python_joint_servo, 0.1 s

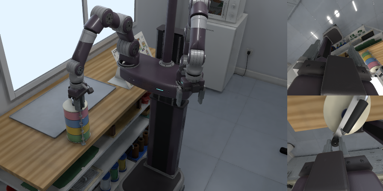R joints 5 20 30 92 1 38 79, 451 -220 261, 0 2 -100, -100 -8 0, 25. L joints 25 -18 24 125 0 49 20, 270 284 387, 1 0 -100, 71 -71 0, 94. Torso joints 882. Base. Camera 1352 652 1174, -72 -41 -56, -51 86 4
right.servo_j([0.091, 0.356, 0.521, 1.611, 0.026, 0.658, 1.376])
right.gripper.move(0.025)
left.servo_j([0.428, -0.318, 0.411, 2.186, 0.004, 0.856, 0.353])
left.gripper.move(0.094)
torso.move(0.882)
base.move(0.000, 0.000, 0.000)

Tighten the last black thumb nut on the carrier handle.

right.servo_j([0.092, 0.357, 0.519, 1.614, 0.025, 0.657, 1.864])
right.gripper.move(0.021)
left.servo_j([0.427, -0.319, 0.411, 2.187, 0.004, 0.857, 0.353])
